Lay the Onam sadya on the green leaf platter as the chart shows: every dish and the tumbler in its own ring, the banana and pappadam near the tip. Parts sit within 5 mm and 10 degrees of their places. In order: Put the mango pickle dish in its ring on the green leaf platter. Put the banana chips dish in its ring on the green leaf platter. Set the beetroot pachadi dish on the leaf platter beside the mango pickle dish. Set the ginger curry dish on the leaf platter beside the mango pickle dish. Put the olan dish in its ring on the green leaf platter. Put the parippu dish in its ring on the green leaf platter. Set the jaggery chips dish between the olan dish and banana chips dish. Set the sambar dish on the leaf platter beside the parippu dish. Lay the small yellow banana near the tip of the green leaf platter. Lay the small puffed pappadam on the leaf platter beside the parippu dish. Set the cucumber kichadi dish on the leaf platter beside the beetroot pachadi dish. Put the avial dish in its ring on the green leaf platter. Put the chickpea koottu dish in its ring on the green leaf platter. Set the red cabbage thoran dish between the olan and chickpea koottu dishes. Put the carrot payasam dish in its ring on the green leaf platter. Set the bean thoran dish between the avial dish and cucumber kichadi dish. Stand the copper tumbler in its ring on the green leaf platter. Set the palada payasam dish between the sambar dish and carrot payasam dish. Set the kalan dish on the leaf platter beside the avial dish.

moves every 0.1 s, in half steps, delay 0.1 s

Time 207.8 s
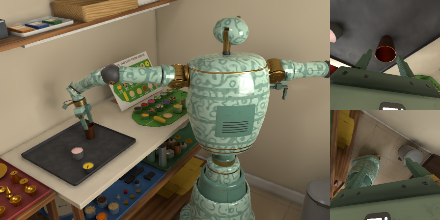C529 R661732697500600500600500508110e706662643 L387734632521598497514500599069e432647603

L500518500
hold
L500502500
L501500499500500500481
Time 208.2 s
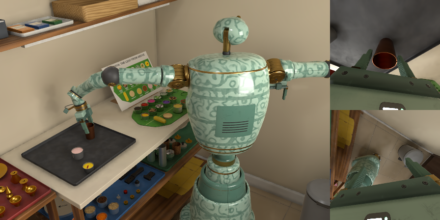C529 R661732697500600500600500508110e706662643 L387737632520598497514500599069e432649604

hold
hold
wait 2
L500500500499500501490
hold
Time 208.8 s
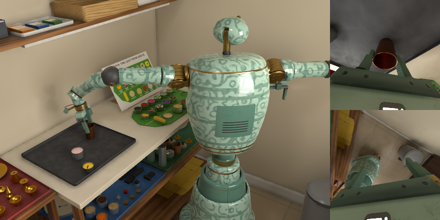C529 R661732697500600500600500508110e706662643 L388738632520598497514500599057e432649604

L500500500500500500500
hold
L500496500
L500486500
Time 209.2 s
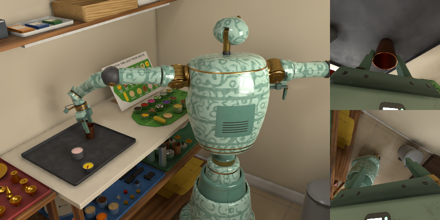C529 R661732697500600500600500508110e706662643 L388738632520598497514500599057e432649604

L500470500
L501448501
L506434505
L518436516500496500500
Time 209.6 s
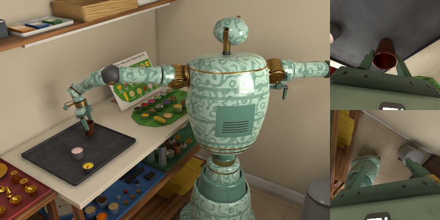C529 R661732697500600500600500508110e706662643 L388729632520598497514500599057e433643601

L534448531501494499500
L551466548501492499500
L564484560500488500500
L573494568500486500500
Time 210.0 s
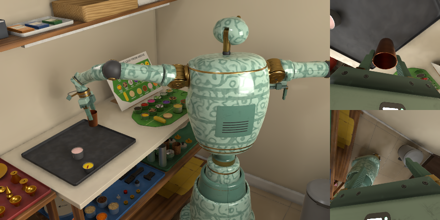C529 R661732697500600500600500508110e706662643 L397720641520598498509500600057e435637598

L578498572501486499500
L581500575501486499500
L581500578501486499500
L581500578501486499500
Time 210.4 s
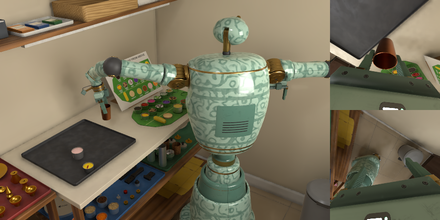C529 R661732697500600500600500508110e706662643 L414719657520598500498500600057e435635601

L581500575501484499500
L579500574501484499500
L578498575501486499500
L579498576500486500500
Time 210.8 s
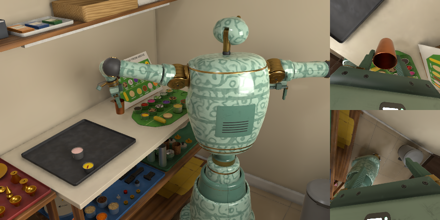C529 R661732697500600500600500508110e706662643 L431719674520598503487500599057e433641608

L578498575500486500500
L579500576501486499500
L579500576501486499500
L579498576501484501500
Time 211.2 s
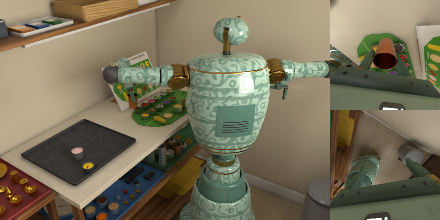C529 R661732697500600500600500508110e706662643 L449719691520598505477500597057e430659619

L579498576501484501500
L579498576501486501500
L581498578500486500500
L581498575501486499500
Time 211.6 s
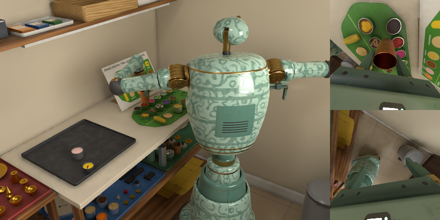C529 R661732698500600500600500508110e706662643 L466719708519598507466500594057e437679639

L579500574503486500500
L578500572501484501500
L578498572500484500500
L579498574501486499500
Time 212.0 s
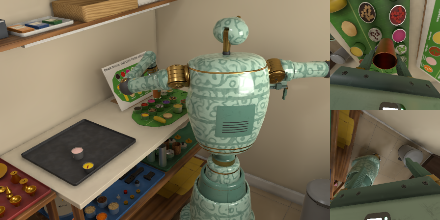C529 R661732698500600500600500508110e706662643 L484719725518598509455500589057e448684658

L581500575503486500500
L578500575503486500500
L576500574501484499500
L578500572501484499500
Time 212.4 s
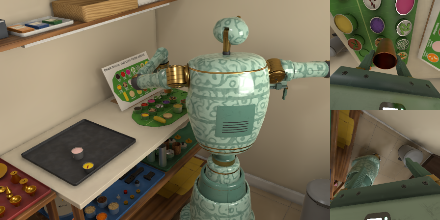C529 R661732698500600500600500508110e706662643 L501719742517598511446500584057e464685675

L576500571503486500500
L570500568503486500500
L565502563503488500500
L554508550501490499500
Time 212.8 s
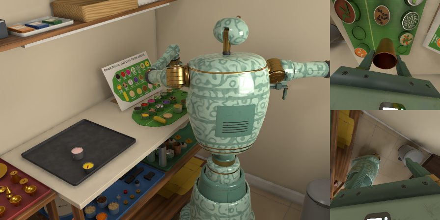C529 R661732698500600500600500508110e706662643 L518719757516598513438500578057e483681687

L541516538500492500500
L522520523503494500500
L509520511
L500514503
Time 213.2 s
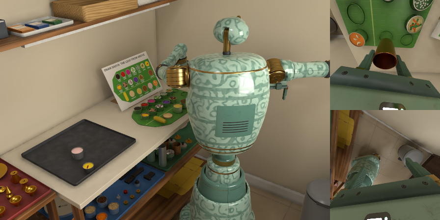C529 R661732698500600500600500508110e706662643 L526722765515598514434499575057e492680690

L497506500
hold
hold
L499500499
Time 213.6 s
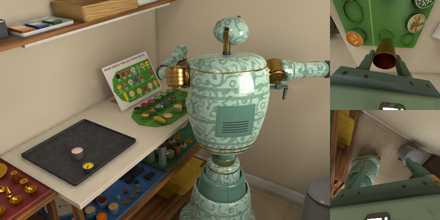C529 R661732698500600500600500508110e706662643 L526724765515598515434499575057e492680690

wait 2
L501512496
L501528496
L501544496
L504552496
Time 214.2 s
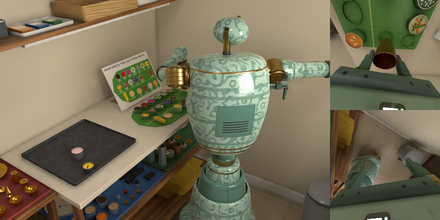C529 R661732698500600500600500508110e706662643 L526728765515598515434499575057e492683689

L503546497
L501528499
L499516499
L499506499500500500512
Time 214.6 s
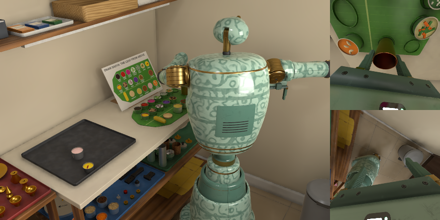C529 R661732698500600500600500508110e706662643 L527737764515598514434499575057e494686688

hold
L501500499
hold
hold
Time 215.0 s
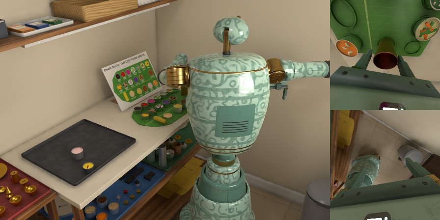C529 R661732698500600500600500508110e706662643 L527738764515598514434499575069e494686688

hold
L500486500
L499470499499500499500
L496454496
L491446489
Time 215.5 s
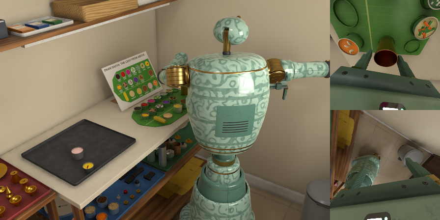C529 R661732698500600500600500508110e706662643 L526733764516598514434500575069e492684689

L478454474499500501500
L465470459
L450488440
L438498426496500502500
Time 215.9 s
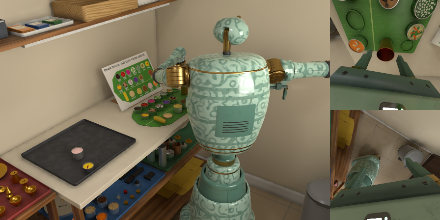C529 R661732698500600500600500508110e706662643 L521725757515598514434500575069e480686684

L432500418
L429500412496500502500
L426502412496500502500
L429502415496500502500
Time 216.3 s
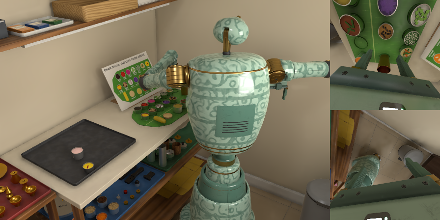C529 R661732698500600500600500508110e706662643 L504725737513598513433499575069e460688670

L429502412496500502500
L429502412496500502500
L427500414496500502500
L427500414496500502500
